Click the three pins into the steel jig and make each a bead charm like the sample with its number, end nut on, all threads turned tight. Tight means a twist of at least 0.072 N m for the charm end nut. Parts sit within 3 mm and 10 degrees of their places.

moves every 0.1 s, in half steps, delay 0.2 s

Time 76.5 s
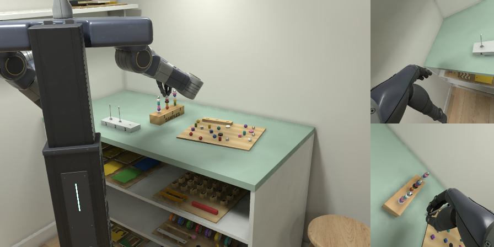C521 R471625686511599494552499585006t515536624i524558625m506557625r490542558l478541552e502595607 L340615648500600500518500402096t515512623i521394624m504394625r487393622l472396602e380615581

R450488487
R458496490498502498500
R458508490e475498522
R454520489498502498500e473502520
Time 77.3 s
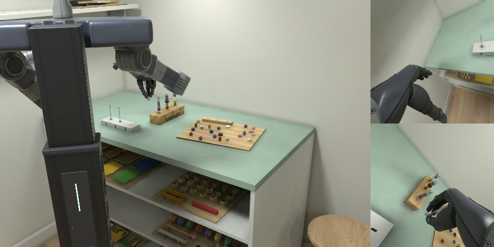C521 R449627681515598491555499584006t514536624i523558625m506557625r490542558l478541552e489594618 L340615648500600500518500402096t515512623i521394624m504394625r487393622l472396602e380615582

R446540488499502496500
R446542488497502496500
R448540488497502496500
R450540487498504498500
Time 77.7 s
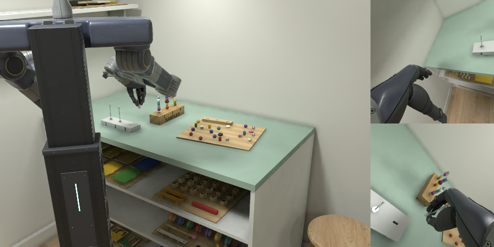C521 R437636679518598489556499583006t514536624i523558625m506558626r490542558l478541552e480597621 L340615648500600500518500402096t515512623i521394624m504394625r487393622l472396602e380615582

R458540490500504498500
R469538493500502498500e468504505
R481530495
R493522497
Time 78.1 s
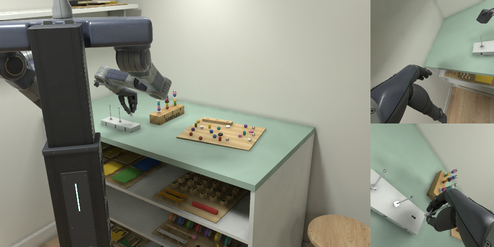C521 R427646677520597487558499581006t514536624i523558625m506558626r490542558l478541552e470600623 L340615648500600500518500402096t515512623i521394624m504394625r487393622l472396602e380615582

R497512496
Rt501505498m500496498
hold
hold
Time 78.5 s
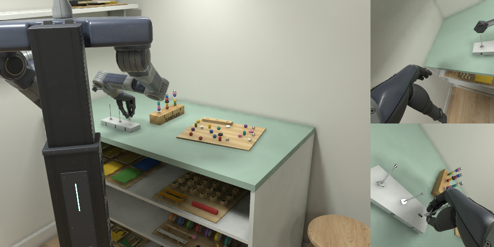C521 R425650676520597487558499581006t514536624i523558625m506558626r490542558l478541552e467601622 L340615648500600500518500402096t515512623i521394624m504394625r487393622l472396602e380615581

hold
hold
R502498500
hold
hold
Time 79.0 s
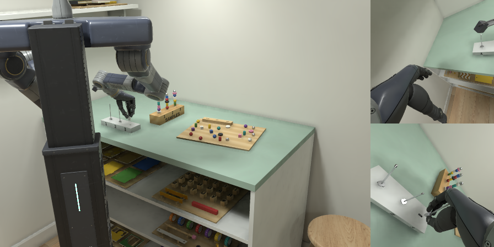C521 R425650676520597487558499581006t514536624i523557625m506557625r490542558l478541552e467601622 L340615648500600500518500402096t515512623i521394624m504394625r487393622l472396602e380615581

hold
R500508498504500499500
R498516498508498501500
R500520498
R500518498502500500500
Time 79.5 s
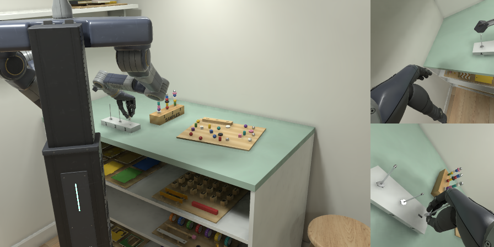C521 R425651677520597488558498581006t514536624i523557625m506557625r490542558l478541552e468601622 L340615648500600500518500402096t515512623i521394624m504394625r487393622l472396602e380615581

R500514498
R500508498
R500506498
R500504498
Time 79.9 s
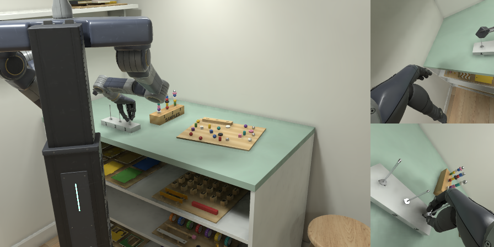C521 R425655677520598490558496582006t514536624i523557625m506557625r490542558l478541552e468603621 L340615648500600500518500402096t515512623i521394624m504394625r487393622l472396602e380615581

R498502498
R498500500503500504500
R502500498508500513500
R507500493515500520500
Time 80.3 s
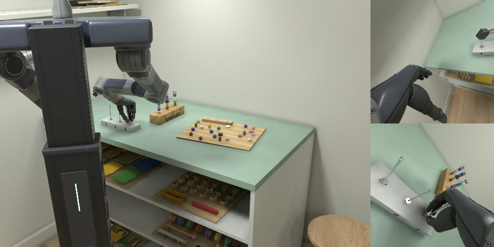C521 R425656677520598490558496582006t514536624i523557625m506557625r490542558l478541552e467604620 L340615648500600500518500402096t515512623i521394624m504394625r487393622l472396602e380615581

R511500490518500524500e545522465
R511500490518500524500e543520463
R507500493510500515500
Rt502506499m500498499
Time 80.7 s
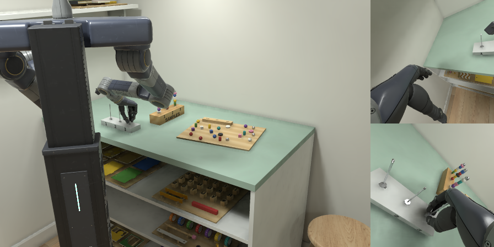C521 R425656677507600500558496581006t514536624i523557625m506557625r490542558l478541552e475607615 L340615648500600500518500402096t515512623i521394624m504394625r487393622l472396602e380615581

hold
hold
Rt501504499i500497499
Rt500501500i500499500m500499500
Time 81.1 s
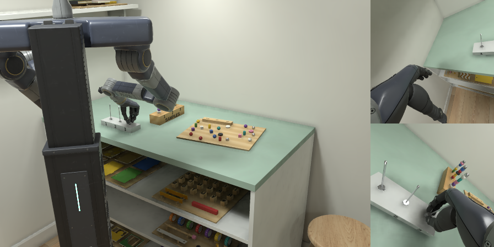C521 R426657676500600504558497581007t515535624i523557625m506557625r490542558l478541552e478609611 L340615648500600500518500402096t515512623i521394624m504394625r487393622l472396602e380615581

Rt500499500i500501500m500501500
Rt500498500i500502500m500502500
Ri500502500m500503500
Rt500499500m500502500
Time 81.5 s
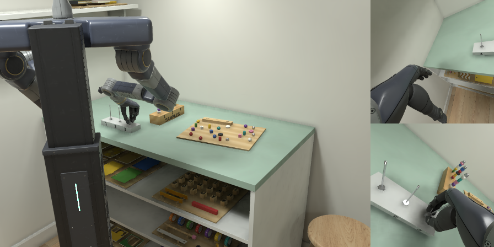C521 R426657676500600504558497581009t515534625i524558625m506557625r490542558l478541552e478609612 L340615648500600500518500402096t515512623i521394624m504394625r487393622l472396602e380615581

Ri500501500m500502500
Ri500501500r500500502l500499502
Rl501497503
R498494498496500501500i500501500r500497504l501498504
R497490496492500499500t500505500i500496500m500496500r500498507l500499505
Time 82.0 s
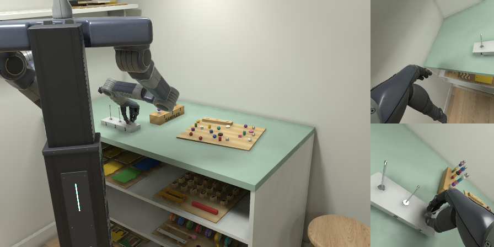C521 R426657676500600504558497581012t515533625i524560625m506561625r490542559l478541554e478609612 L340615648500600500518500402096t515512623i521394624m504394625r487393622l472396602e380615581

Rt500506500i500495500m500495500l500500504
R500496498498500500500i500495500m500495500
R500498498t500505500i500494500m500495500
Rt500505500i500494500m500495500
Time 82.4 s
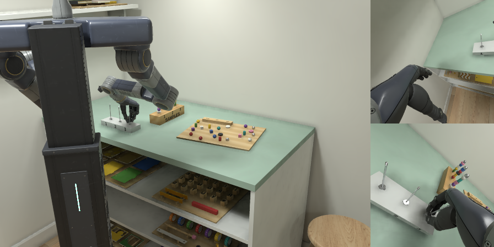C521 R426656676501600500558500581005t515537625i524557626m506557625r490540566l479539559e477608613 L340615648500600500518500402096t515512623i521394624m504394625r487393622l472396602e380615581

Rt500502499i500499499m500499499
Rt500506497i499498498m500498498r500500499l500500499
Rt501510496i499498498m499495497r500500497l501500497
Rt501511496i499496498m499494497
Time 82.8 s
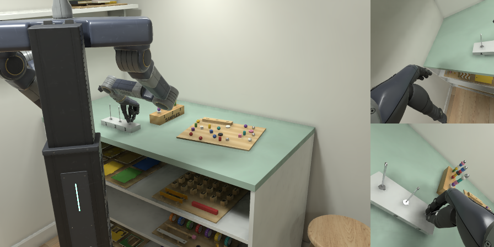C521 R426655676500600500558500581000t515540625i524552625m506555626r490540566l479539559e477608613 L340615648500600500518500402096t515512623i521394624m504394625r487393622l472396602e380615581

R500504498r500500497l501501497
R499508496t500507498m500496498r500500497l501501497
R499510496t500505498r500500497
R500514498t501506498i498495499r500500497l500500498
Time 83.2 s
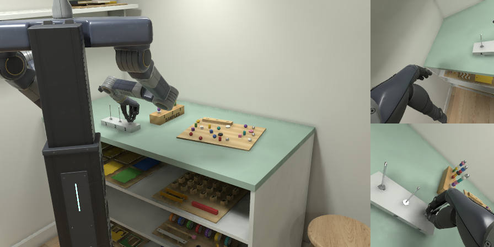C521 R426656676500600500558500581000t515543623i524554625m506554625r490540562l479539556e477608613 L340615648500600500518500402096t515512623i521394624m504394625r487393622l472396602e380615581

R498516498m500496498r500500497l500500498
R500514498t501507497i498495498m500495498l500500498
R500520498t501508497i499495498r500501498l500501498
R500524498
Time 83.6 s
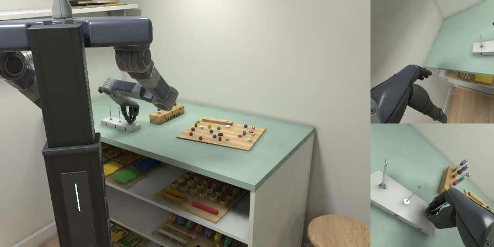C521 R426657676500600500558499581000t515543623i524554626m506554625r491540559l479540553e477609612 L340615648500600500518500402096t515512623i521394624m504394625r487393622l472396602e380615581

R499526496r499501499
R500528498
R500532498i498495498r499501499l500501499
R500528498
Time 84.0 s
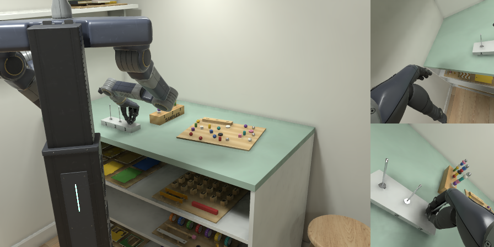C521 R426658676500600501558499581000t515543623i524553625m506553625r490541557l479541551e477609612 L340615648500600500518500402096t515512623i521394624m504394625r487393622l472396602e380615581

R500532498
R500536498r500502499
hold
hold
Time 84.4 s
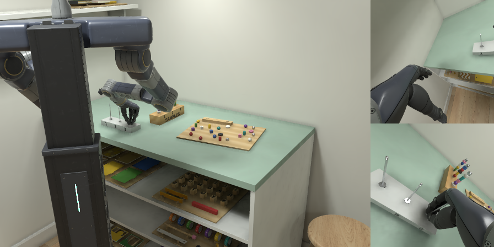C521 R426659676500600502558499581000t515543623i524553625m505553625r490542556l478542551e477610611 L340615647500600500518500402096t515512623i521394624m504394625r487393622l472396602e380615582

R500524500
R500512500t501506498i499496498m500497498
R500504498t500502499i500499499m500499499e503496506
R500494498t500499500i500501500m500501500
R500476498t500498500i500502500m500502500
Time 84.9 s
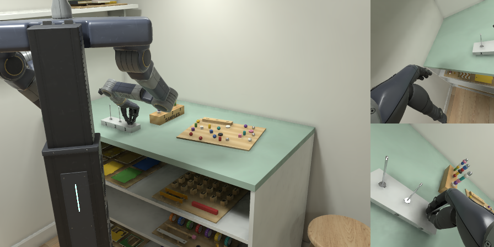C521 R426659676500600501558499581000t515543623i524554625m505553625r490543556l478542550e477610612 L340615648500600500518500402096t515512623i521394624m504394625r487393622l472396602e380615582

R500454498t500497500i500504500m500504500
R500432498t500496500i500505500m500505500
R500418498t500493501i500506501m500506501r500498503l500499503e504470524
R500418498t500493501m501505501r500499503e502468528
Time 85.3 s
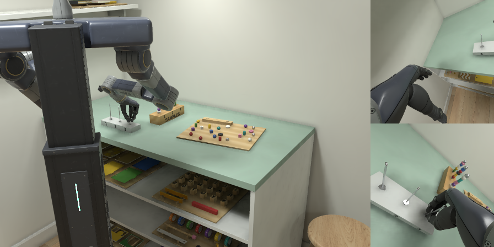C521 R426654676500600500558500581000t515541623i524556625m505555625r490543556l478542550e477608613 L340615649500600500518500402096t515512623i521394624m504394625r487393622l472396602e380615582

R500430498t500494501i500503500r500498506l501498506e500472524
R498458498r500499503l500499503
hold
Rr500500502l500500502
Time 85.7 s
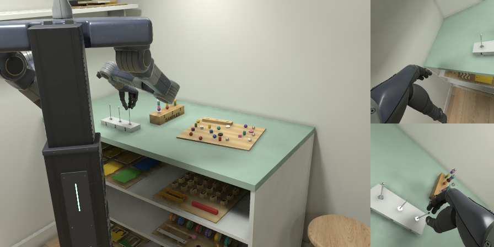C521 R426637676500600500558500581013t515533624i524561625m506561626r490542560l478540554e478602618 L340615648500600500518500402096t515512623i521394624m504394625r487393622l472396602e380615582

hold
Rr500500502
Rr500500502l501500502
Rt500498500i499502501m500500499
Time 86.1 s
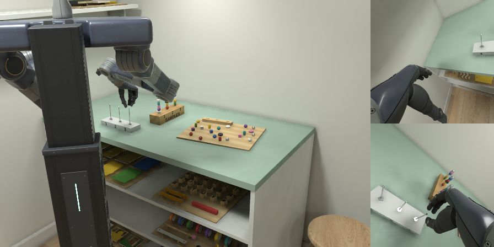C521 R426635676500600500558500581015t515532624i524562625m506562626r490541563l478539557e478601619 L340615648500600500518500402096t515512623i521394624m504394625r487393622l472396602e380615582

Rt500489502i499513503m499492493
Rt500474503i497527503m499482476
Rt500466500i494535499m500483461r500499501
Rt501468496i495529495m501492464
R500498498i494516496m501500476
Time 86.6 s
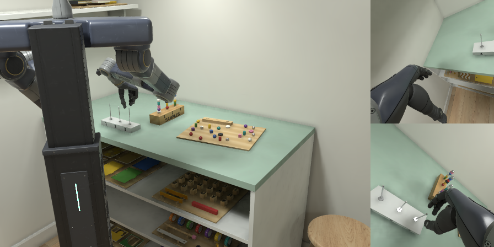C521 R426635676500600500558500581029t515520627i523576628m505552616r490541565l479539559e478602619 L340615648500600500518500402096t515512623i521394624m504394625r487393622l472396602e380615581

Rm500500488
hold
Rm500500498
Ri500501500
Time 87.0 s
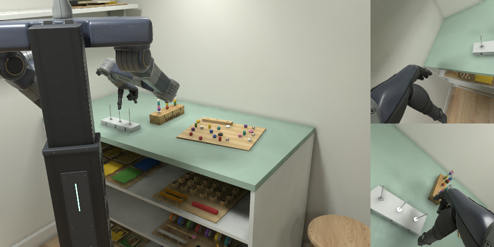C521 R426635676500600500558500581070t515489623i516604624m506544577r490540566l479539559e478601619 L340615648500600500518500402096t515512623i521394624m504394625r487393622l472396602e380615581

R512500496500502500500t500514502i500487502
R532502497500506500500t500517500i500484500
R556506496500510500500t500516496i500488500
R580510494500516500500t500511490i500490490
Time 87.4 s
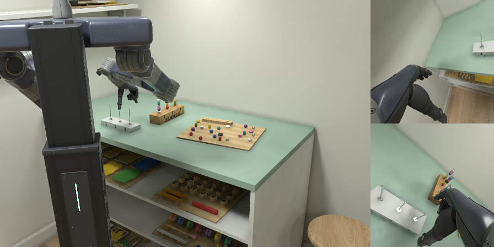C521 R427635676500600500559500581067t516491623i515602625m506544575r490540566l479539559e479602618 L340615648500600500518500402096t515512623i521394624m504394625r487393622l472396602e380615581

R596512494502520500500t500511484i501488483e549510460
R602516495502520498500t501510487i501489485e550508456
R604516495500520498500t501512492i501491492e544510455
R602516493500522498500t499501499i499501501m500500499e540510454
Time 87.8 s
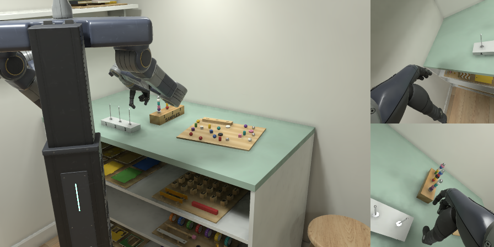C521 R443637675500600500568500574036t516511615i516581616m506544575r490540566l479539559e488605611 L340615648500600500518500402096t515512623i521394624m504394625r487393622l472396602e380615582

R602516493500522498500t500505498i501496498m500500498r500500499l500500499e536506454
R602516495502520498500t500503499i501496499m500500499r500500501l500500501e532504457
R602516495502520498500i501499498m500500501r500500501e528504459
R602516493500522500500t500499500i499500500m500500501l500500501e523502464
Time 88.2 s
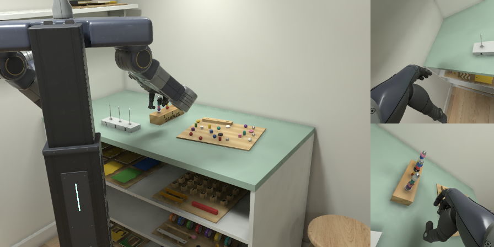C521 R467641674501600500579499562026t516519607i516576609m506544574r490540566l479539559e497606600 L340615648500600500518500402096t515512623i521394624m504394625r487393622l472396602e380615582

R602516493500522500500t500499500i500497499m500500499r500500499l500500499e521500467
R602516495502520498500i500497500m500499500r500500499l501500500e518498471
R604514495502520498500m500499500e517496477
R602514493502522498500t500504499i500497499m500500499r500500499l500500499e515494482
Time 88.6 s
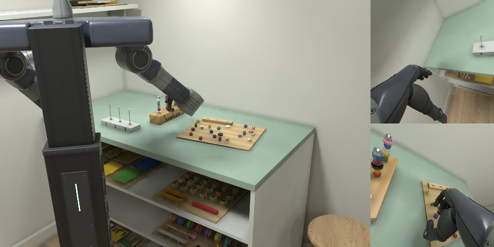C521 R490646674501600500588499548022t516521606i517572607m506544574r490540566l478539560e503607591 L340615648500600500518500402096t515512623i521394624m504394625r487393622l472396602e380615582

R602516493502522498500t500501500i500499500m500501500r500500501l500499500e514492488
R602514495502520498500t500503500i500497500m500501499r500500499l500500499e513490494
R602514495500520498500t501500501i500502501m500500501r500500501l500500501e512488498
R602516493500520498500e511486504
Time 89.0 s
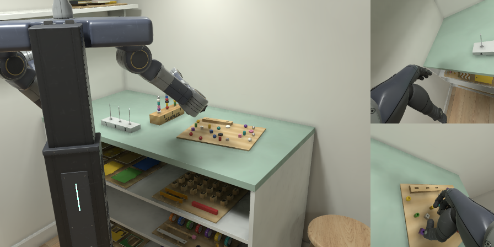C521 R514650673502600500594498533018t516524606i517569607m506543573r490540565l479539559e506606587 L340615648500600500518500402096t515512623i521394624m504394625r487393622l472396602e380615582

R598514494502520498500t500499500e509484509
R592514494502520500500e508482515
R578510494502516498500e507482517
R556506496502512498500
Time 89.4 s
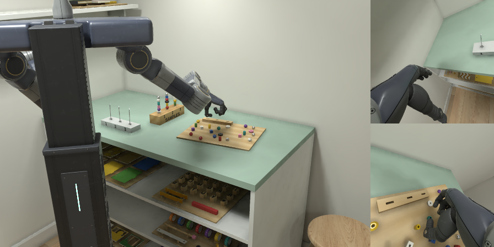C521 R537654672503600500598497518018t517524606i517570608m506543574r490540566l478539560e509603587 L340615648500600500518500402096t515512623i521394624m504394625r487393622l472396602e380615582

R532502497
hold
R500498498
hold
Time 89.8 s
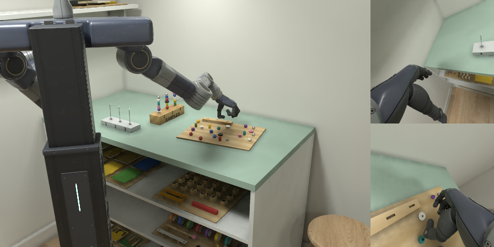C521 R550656671503600500600497509019t517523606i517571608m506543574r490540566l478539560e510600590 L340615648500600500518500402096t515512623i521394624m504394625r487393622l472396602e380615582

R497498496500502500500
hold
hold
hold
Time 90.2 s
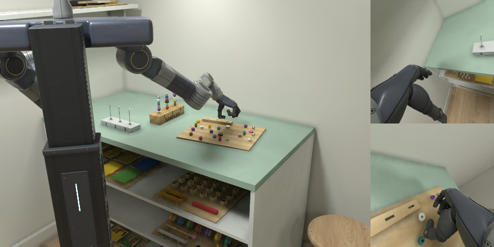C521 R550656671503600500600497508019t517523606i517571608m506543574r490540566l478539560e510600590 L340615648500600500518500402096t515512623i521394624m504394625r487393622l472396602e380615582

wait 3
R498512500
R498530502
R498542502
R498546500
R498538500
